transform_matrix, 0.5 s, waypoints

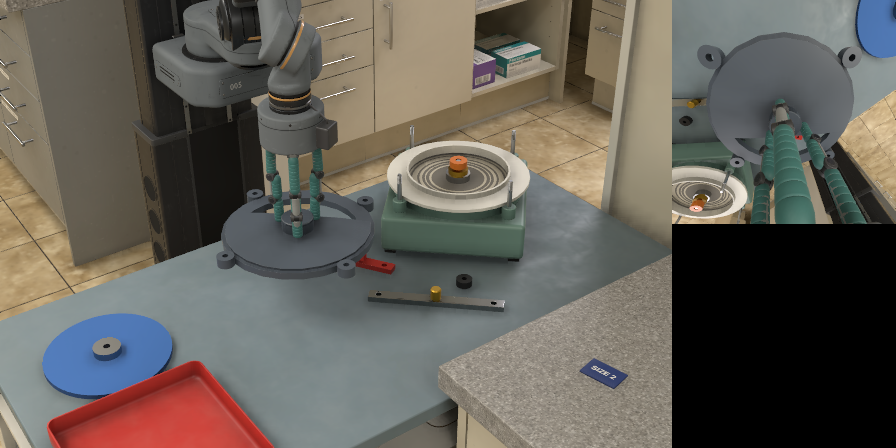R 552 -131 158, -1 0 -100, -2 -100 0, 50. Base. Camera 1741 -803 993, -72 45 -53, 55 84 -3
matrix: 1.000 -0.016 -0.012 0.552 -0.016 -1.000 0.004 -0.131 -0.012 -0.004 -1.000 0.158; gripper: 0.050
base: 0.000 0.000 0.000

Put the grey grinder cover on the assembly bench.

matrix: 1.000 -0.016 -0.006 0.556 -0.016 -1.000 -0.001 -0.178 -0.006 0.001 -1.000 0.057; gripper: 0.045
